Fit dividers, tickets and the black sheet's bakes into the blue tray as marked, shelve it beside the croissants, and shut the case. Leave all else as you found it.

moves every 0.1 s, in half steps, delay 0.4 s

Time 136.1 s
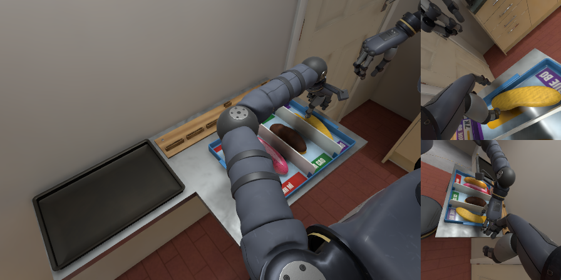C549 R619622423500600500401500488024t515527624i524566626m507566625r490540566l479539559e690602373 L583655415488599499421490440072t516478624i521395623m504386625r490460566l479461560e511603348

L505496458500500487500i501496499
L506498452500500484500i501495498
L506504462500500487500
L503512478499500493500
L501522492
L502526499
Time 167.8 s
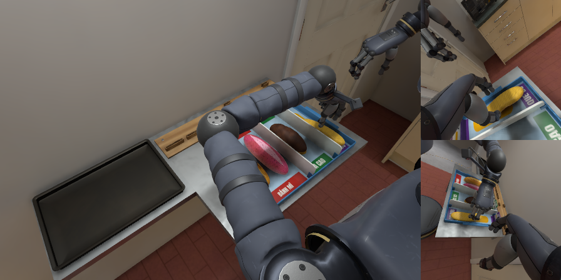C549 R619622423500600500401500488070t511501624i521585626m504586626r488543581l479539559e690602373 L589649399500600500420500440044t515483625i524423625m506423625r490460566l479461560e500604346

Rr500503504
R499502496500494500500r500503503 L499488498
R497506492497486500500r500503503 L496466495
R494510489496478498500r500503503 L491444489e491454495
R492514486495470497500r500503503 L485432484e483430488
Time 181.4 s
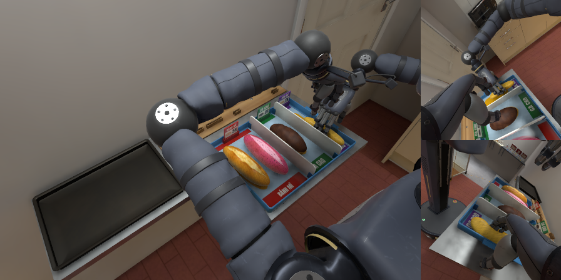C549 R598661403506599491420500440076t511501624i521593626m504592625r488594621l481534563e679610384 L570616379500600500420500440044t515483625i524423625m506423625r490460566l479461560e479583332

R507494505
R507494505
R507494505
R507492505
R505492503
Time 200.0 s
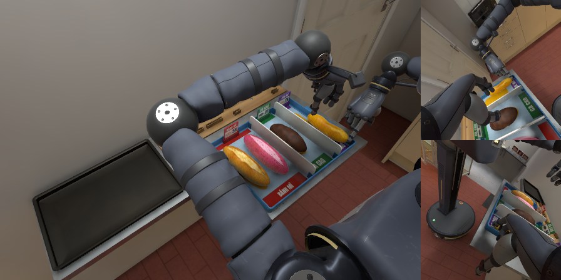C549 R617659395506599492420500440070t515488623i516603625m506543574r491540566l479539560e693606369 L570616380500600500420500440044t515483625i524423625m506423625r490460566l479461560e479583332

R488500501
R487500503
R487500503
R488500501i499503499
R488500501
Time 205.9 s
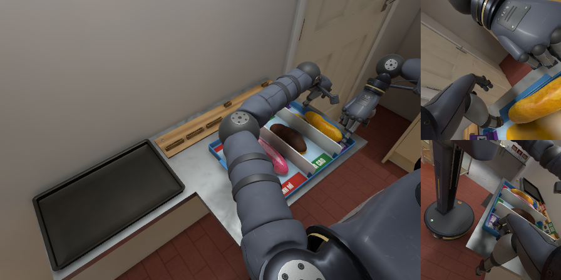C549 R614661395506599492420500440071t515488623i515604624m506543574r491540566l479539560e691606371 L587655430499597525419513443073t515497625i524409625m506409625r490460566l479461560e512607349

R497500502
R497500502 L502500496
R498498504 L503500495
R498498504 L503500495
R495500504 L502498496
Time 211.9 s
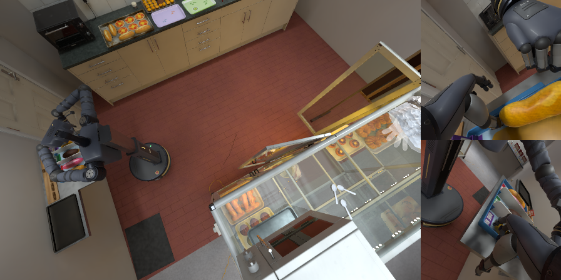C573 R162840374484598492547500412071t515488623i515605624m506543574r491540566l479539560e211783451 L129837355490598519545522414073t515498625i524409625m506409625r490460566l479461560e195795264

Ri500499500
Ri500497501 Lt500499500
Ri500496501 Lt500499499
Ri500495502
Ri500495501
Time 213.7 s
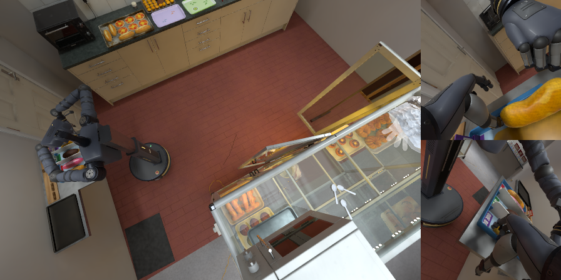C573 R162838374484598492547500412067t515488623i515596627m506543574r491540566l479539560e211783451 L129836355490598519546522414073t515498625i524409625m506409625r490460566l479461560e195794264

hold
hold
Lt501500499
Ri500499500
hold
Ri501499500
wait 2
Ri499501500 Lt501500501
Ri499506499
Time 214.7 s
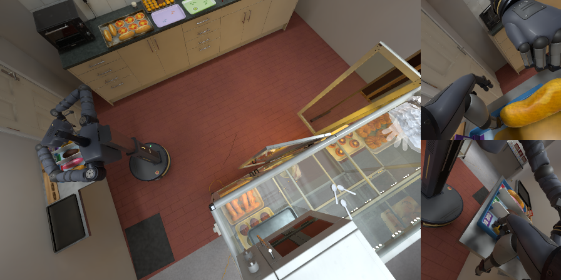C573 R162838374484598492547500412068t515488623i516598626m506543574r491540566l479539560e211783451 L129836355490598519546522414073t515497624i524409625m506409625r490460566l479461560e195794264

Ri499507498
Ri499507498
hold
Ri499505498
Ri500503499
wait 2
R500504500 L499506499497500500500
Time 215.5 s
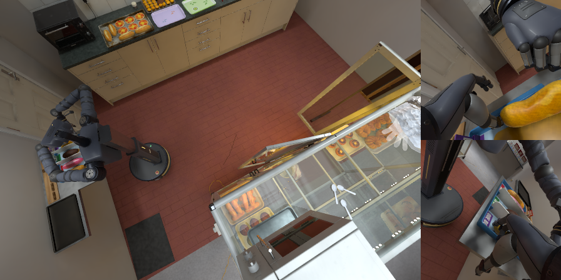C573 R162838374484598492547500412071t515488623i515605624m506543574r491540566l479539560e211783451 L129836355490598519546522414073t515497625i524409625m506409625r490460566l479461560e195794264

R501510501 L499510499t500501500
R504512501501500496500i500499500 L499512499493500505500
R507510501504500493500i500498501 L497510500491500510500
R507506501507500487500 L494506500489500512500
R507502504508500486500 L493504499488500513500
R504496504509500484500 L493500499489500512500t500499500
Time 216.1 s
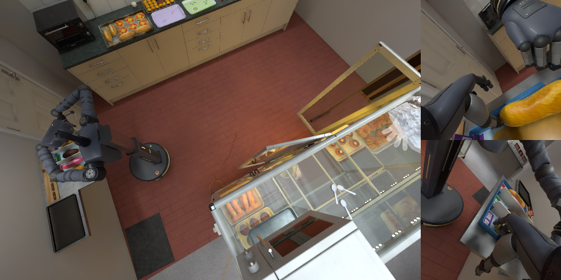C573 R162840374485599492547500412073t515488623i515608623m506543574r491540566l479539560e211783451 L129837355490598518546520413073t515497625i524409625m506409625r490460566l479461560e195794265

R504494504509500484500 L494496500491500510500
R501494501507500487500 L496494502489498509500
R497496500505500491500 L499496501490498507500
L501498501
R500498500
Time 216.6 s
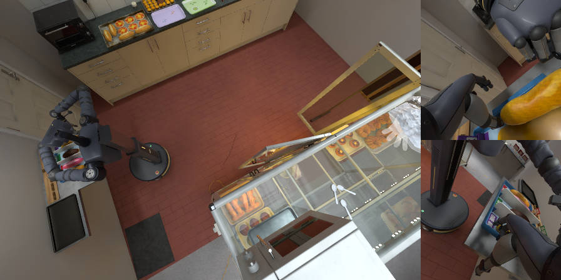C573 R164840375497600499547500412072t515488623i515606624m506543574r491540566l479539560e207785450 L127839354479598507543516411073t515498625i524409625m506409625r490460566l479461560e195792266

hold
hold
hold
R500496503501502496500 L499496501
R497490506502502491500 L500492503500502500500
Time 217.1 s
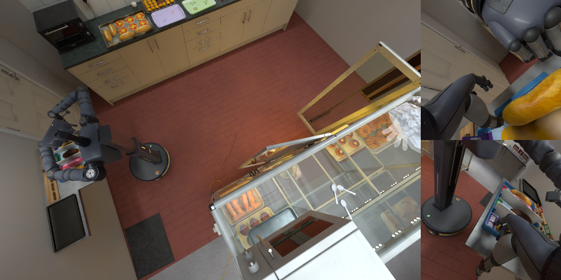C573 R164840376503600502547501412072t515488623i515606624m506543574r491540566l479539560e204785449 L126838354475597502544513411073t515497625i524409625m506409625r490460566l479461560e195789267

R493490505504500490500 L502492504
R492492503502500491500 L503494503
R492496500 L504498501
R493498496501500499500 L506500503
R491500495 L506500503
R490502493
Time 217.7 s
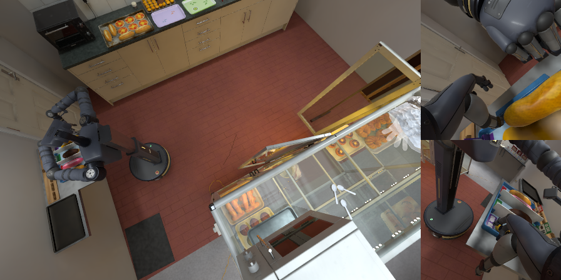C573 R164838377508600504546500411072t515488623i515606624m506543574r491540566l479539560e202786448 L127837355475597502543513411073t515497625i524409625m506409625r490460566l479461560e195789268

R490504493 L499502499
R488504492 L496504496
R488504492 L494506495
R491506492 L491506492
R491506492 L491504492
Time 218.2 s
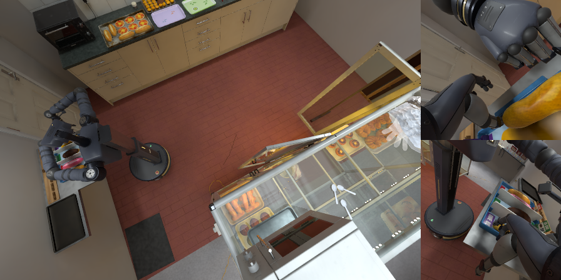C573 R161838376510599504546499411072t515488623i515606624m506543574r491540566l479539560e200787446 L128837356475597502543513411073t515497625i524409625m506409625r490460566l479461560e195788268

R491506492 L493504490
R491506492 L493504490
R494506492i499500500 L491504492
R497502494 L494504495
Le500494500
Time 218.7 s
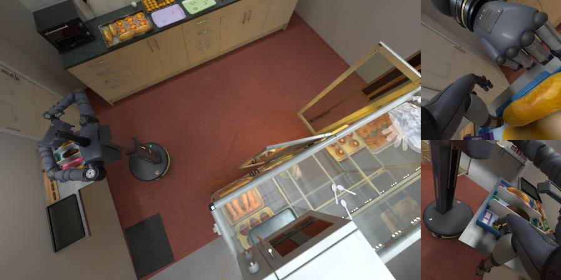C573 R158840374510599504546499411072t515488623i516606624m506543574r491540566l479539560e196788444 L126838354475597503543513411073t515497625i524409625m506409625r490460566l479461560e195790268

hold
hold
hold
hold
R504496501 L498492496t500493500i500509500m500508500
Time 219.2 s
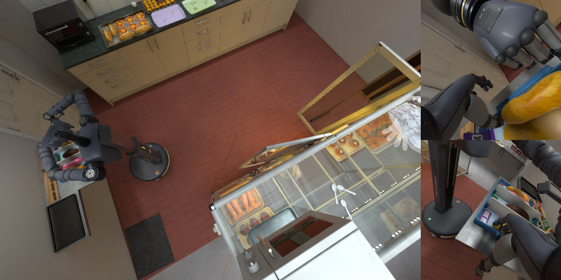C573 R157840373510599504546499411072t515488623i515606624m506543574r491540566l479539560e195788443 L124839352475597503543513411073t515497625i524409625m506409625r490460566l479461560e195790267

R509488505 L498484490503498500500t500489500i500512500m500512500
R513478509501500501500 L502470489i500512500m500512500
R516468512 L507460490503500497500t500490500i500511500m500511500
R516456518 L512456492501500496500t500492500i500505500m500505500
R514450523500502500500 L521458495503500494500t500498500i500504500m500504500
R508458527500512503500 L537472498501500493500t500497500
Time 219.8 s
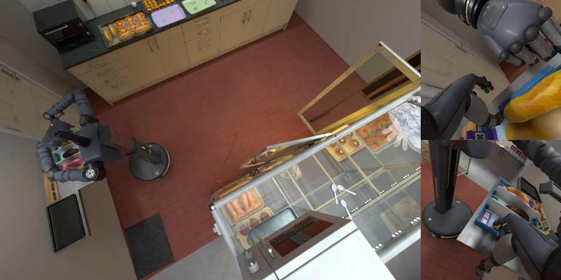C573 R158839373510599504546499411072t515488623i515606624m506543574r491540566l479539560e196788444 L124837351475597503544514411056t515490625i524418625m506418626r490460566l479461560e195789266

R503468527499522504500 L551486498500500492500i500502500m500502500l500500499e502476474
R497478530499528504500 L559494500501500490500t500491498i500505499m500505498r500500498l500500498
R494484533497532506500 L562496500501500490500t500497500i500502500m500502500r500500499l500500499
R493484531499534507500 L561498502500500492500t499500500i500499500m500499500r499500500
R494484530499532507500 L559498500500500492500t500503501r500500501l500500501
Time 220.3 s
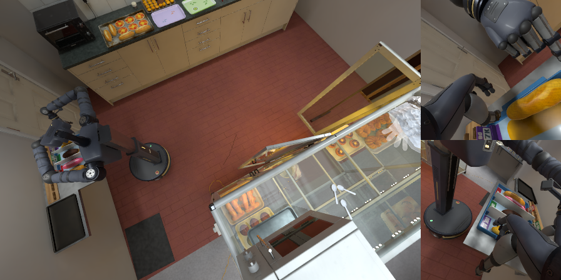C573 R161828379508600504541501409072t515488623i515606624m506543574r491540566l479539560e202785448 L130827350480598505544513411041t515482625i524426625m506426625r490460566l479461560e195784261

R493484531499532507500 L545498501500500492500t500502500
R493486531499532507500e547498514 L528500502
R495490523499524504500 L513500501
R498494514499516501500
hold
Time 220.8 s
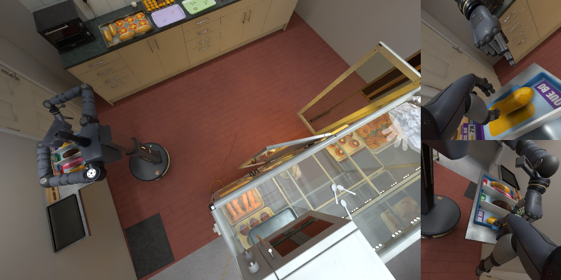C573 R159823388503600501512501401072t515488623i515606624m506543574r491540566l479539560e215783453 L147826350488599505545510411037t515479625i524427625m506427625r490460566l478461559e196780254

hold
hold
hold
Ri501500500
Ri502500500m500500504
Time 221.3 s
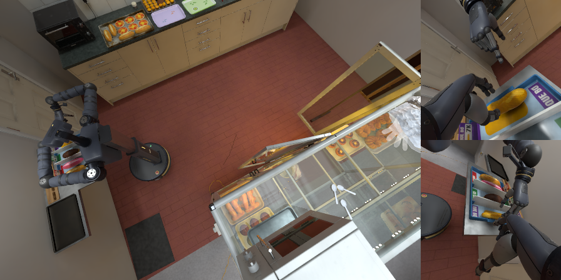C573 R158821392500600500496500400072t515488623i515606624m506543574r491540566l479539560e224782455 L149826350489599505545509411038t515480624i524427625m506427625r490460566l478461560e196779253

Ri504500500m499502521
Ri507502500m499523542
Ri507503499m500555545
Rm501554530
Rm501537511
Rm501519500
hold
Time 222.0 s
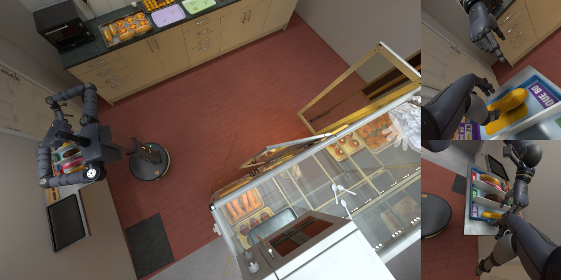C573 R158821392500600500496500400071t515488623i519602625m505546596r491540566l479539560e223782455 L149827350489599505545509411038t515480624i524427625m506427625r490460566l478461560e196779253

Li497492500m498492500
Li497485500m498487501
Li498485500m498487501
Li499488500m499487500
Li500493500m499490499
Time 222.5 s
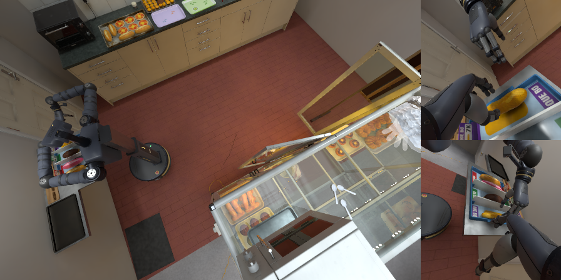C573 R158821392500600500496500400096t515488623i524606624m506605626r491540566l479539560e223782455 L149827351489599505545509411038t515480624i524427625m506427625r490460566l478461560e196779253

Li500495500
Li500497500
Lm500499500
hold
hold
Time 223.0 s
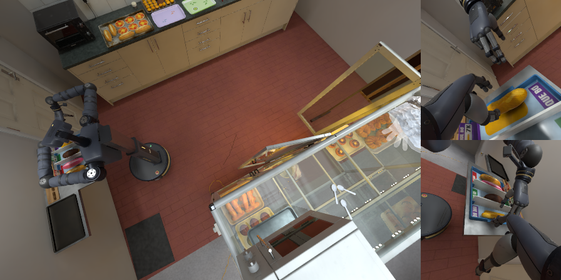C573 R158821392500600500496500400096t515488623i524606624m506606625r491540566l479539560e223782455 L149827351489599505545509411056t515480624i521408625m504408626r490460566l478461560e196779253

Lt498514500i500507500m500508500
Li500515501m500512500
Li500515501m500512501
Li500514500m500511501
Li500511499m500510500
Lm500510499
hold
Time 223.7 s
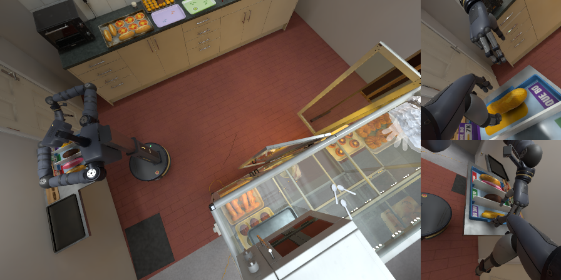C573 R158821392500600500496500400096t515488623i524606624m506606625r491540566l479539560e223782455 L149827351489599505545509411061t513491624i521415626m504414625r490460566l478461560e196779253

hold
hold
Rt500504501i500492502m500496500 L500500500509500502500m500501500
Rt500511501i500483501m500488500 L500500503517502505500
Rt500514501i500484501m500488500 L500502503524504509500
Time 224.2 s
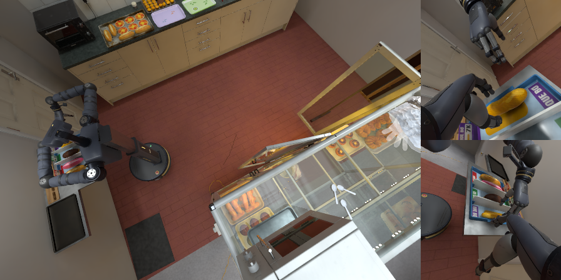C573 R158821392500600500496500400096t515488623i524606624m506606625r491540566l479539560e223782455 L149827350489599505545509411051t513494624i521429625m504427625r490460566l478461560e196779253

Rt500513500i500488500m500488500e501500501 L499500504527506512500e508536464
Rt500512500i500488500m500488500 L499502504530506511500
Rt500513500i500488500m500488500 L499504504530506511500
R500500500t500514500i500488500m500488500 L499510504524504509500
Rt500512500i500488500m500488500 L499516504519504506500
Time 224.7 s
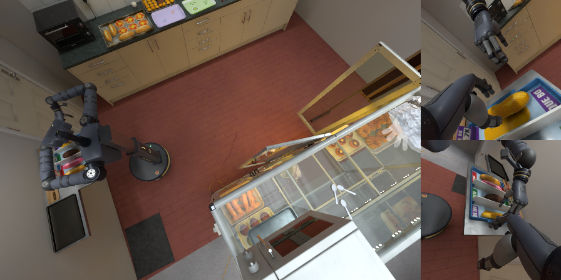C573 R158821392500600500496500400081t515498624i524591625m506597625r491540566l479539560e223782455 L149827351486598516544521412050t513494624i521429625m504429625r490460566l478461560e197783249

Rt500510500i500489500m500488500 L499526501510502504500
Rt500509500i500495500m500488500 L500534500
Rt500499500m500499500 L501532501
Rt500505499i500496499m500498499r500501499l500501499 L501526501
Rt500504500i500498500m500497500r499500500l500501500 L500522500e501506501
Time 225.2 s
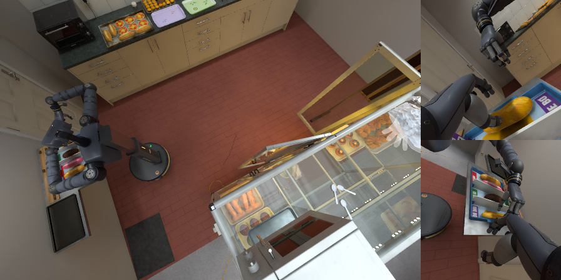C573 R158821392500600500496500400041t515518624i524572625m506577625r491540566l479539560e223782455 L148829354478589540536546419050t513494624i521429625m504429625r490460566l478461560e199795242

Rt500505499i500498499m500496499r500500499 L500520500
Rt500501500i500501500m500498500r500500501l500500501 L500514500
Rt500502500i500499500m500499500r500501500l500499500 L500510500
Rt501507499i499496500m500497500r500501498l501500498 L500504500
Rt500501500i500501500m500500501r499500500l501500500
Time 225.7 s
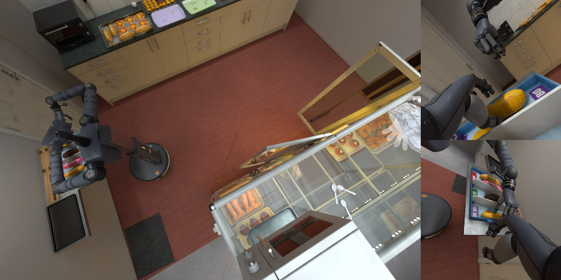C573 R158821392500600500496500400027t515526624i524566625m506569625r490540566l479540559e223782455 L148836354478589540536546419050t513494624i521429625m504429625r490460566l478461560e200800242

Rt500505499i500498500m500497500r500500499l500500499
Rt499497501i501503501m500501501r500499501l500500501
Rr500500501
Rm500501500
hold
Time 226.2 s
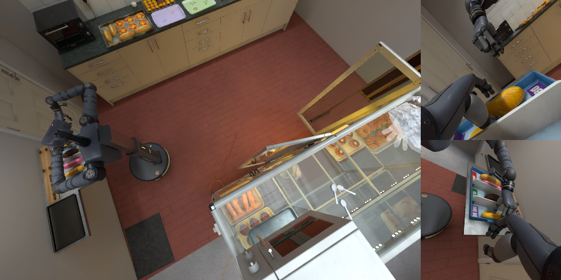C573 R158821392500600500496500400020t516530624i523565625m506566625r490541565l479539559e223782455 L148838354478589540536546419050t513494624i521429625m504429625r490460566l478461560e200801242

Rt500499500
Li500508500m500508500
Li501507501m500507502
Li500507500m500507501
Li500507500m500508500
Li500506499m500507499
hold
Li500502500
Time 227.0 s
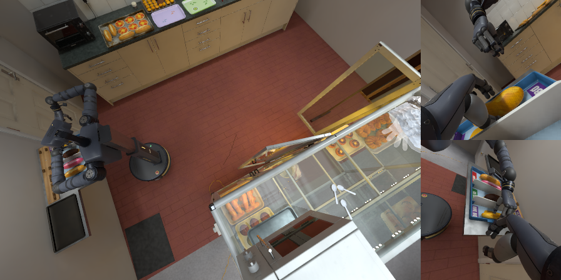C573 R158821392500600500496500400024t515528624i524567626m506566625r490540566l479539560e223782455 L148838354478589540536546419045t513494624i521434626m504434626r490460566l478461560e200801242

hold
hold
hold
Lt501490500
hold
hold
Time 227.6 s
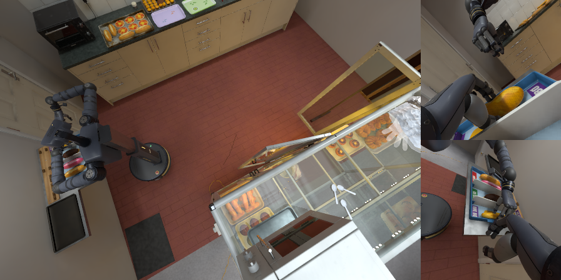C573 R158821392500600500496500400024t515527624i524567626m506566625r490540566l479539560e223782455 L148838354478589540536546419037t513494624i521442626m504442626r490460566l478461560e200801242

hold
hold
hold
hold
hold
hold
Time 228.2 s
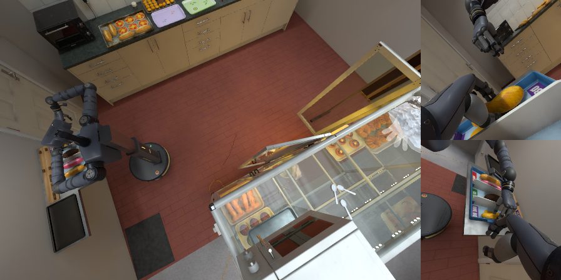C573 R158821392500600500496500400024t515527624i524567626m506566625r490540566l479539560e223782455 L148838354478589540536546419031t514487624i521441626m504442626r490460566l478461560e200801242

hold
hold
hold
hold
Lt500496500m500502500
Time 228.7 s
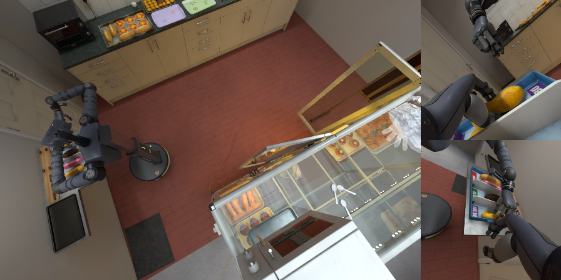C573 R158821392500600500496500400024t515527624i524567626m506566625r490540566l479539560e223782455 L148838354478589540536546419030t514487624i521441626m504442626r490460566l478461560e200801242

Li500504500
hold
Lm500502499
hold
hold
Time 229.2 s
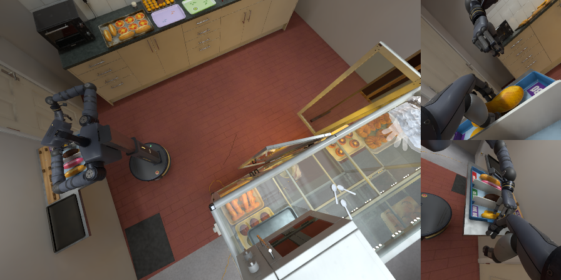C573 R158821392500600500496500400024t515527624i524567626m506566625r490540566l479539560e223782455 L148838354478589540536546419029t514486624i521441626m504442626r490460566l478461560e200801242

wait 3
L500498500496500499500
L500496500490500496500
L499496501484500494500
L499496504481500491500
L499494504481500491500
L500494503480500492500
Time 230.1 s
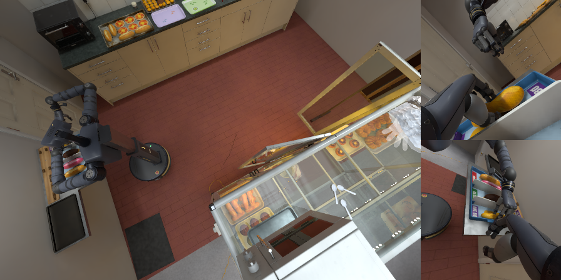C573 R158821392500600500496500400024t515527624i524567626m506566625r490540566l479539560e223782455 L148838354479589539536545418027t514486625i521443626m504444626r490460566l478461560e200801243

L500494503480500492500
L499494501481498491500
L499494501481498491500
L500494503481500491500
L500494503481500491500
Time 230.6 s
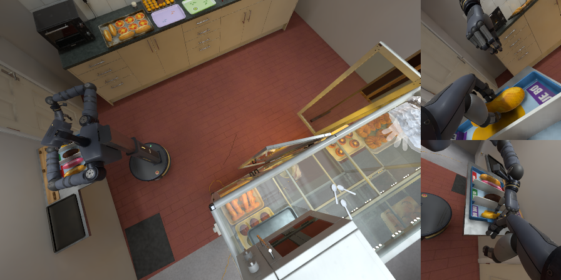C573 R158821392500600500496500400024t515527624i524567626m506566625r490540566l479539560e223782455 L148837354485596524539528412027t514486625i521443626m504444626r490460566l478461560e197793249

L500494503483500492500
L499496501486500495500
L499496501491500498500
L500498500496498499500
hold
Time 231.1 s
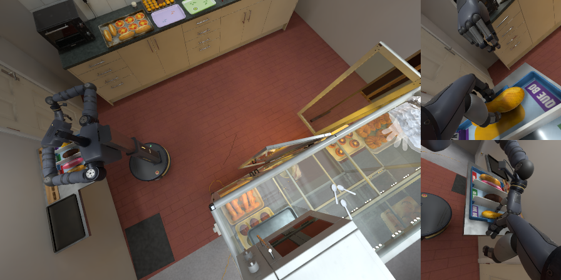C573 R158821392500600500496500400024t515527624i524567626m506566625r490540566l479539560e223782455 L148836354494600506541508409027t514486625i521443626m504444626r490460566l478461560e195786257

L500500500500500500500
hold
hold
hold
L498500493e500492497
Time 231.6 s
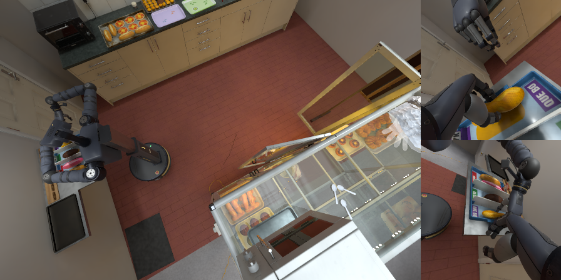C573 R158821392500600500496500400024t515527624i524567626m506566625r490540566l479539560e223782455 L148836354497600499542500409027t514486625i521443626m504444626r490460566l478461560e195784261

L497500486499498499500
L493500480
L492502479496498499500
L491502481496496499500
L492504482496496499500
L494506483497496497500
L494508483e500516492
